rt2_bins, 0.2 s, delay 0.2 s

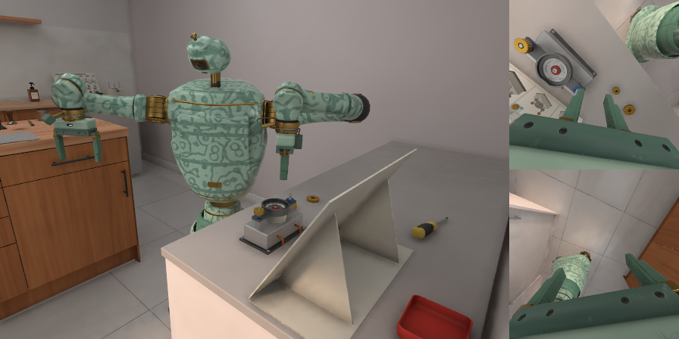R 431 -372 153, 0 0 -100, 0 -100 0, 110. L 469 277 151, 0 0 -100, -100 4 0, 37. Base. Camera 1318 273 447, -94 -9 -32, -10 99 2

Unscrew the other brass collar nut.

0 128 128 128 128 128 128 0 149 120 130 128 128 50 170 128 128 128
